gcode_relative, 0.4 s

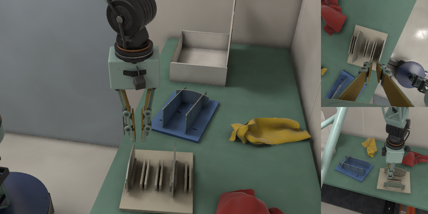R 737 -157 138, 1 2 -100, -97 -25 -1, 16. Camera 937 -884 743, -15 81 -57, 98 19 1

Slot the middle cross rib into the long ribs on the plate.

G91 G1 X-11.7 Y-36.8 Z-0.5 A0.3 B-0.2 C-6.3 S16.0
